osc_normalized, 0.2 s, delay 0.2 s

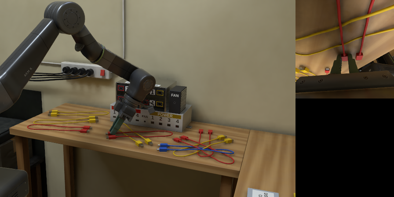R 469 -314 16, -20 46 -86, -92 -40 0, 16. Camera -706 -683 494, 94 19 -27, 20 -98 2

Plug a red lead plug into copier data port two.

[0.028, 0.004, 0.178, 0.002, 0.002, -0.158, 1.00]
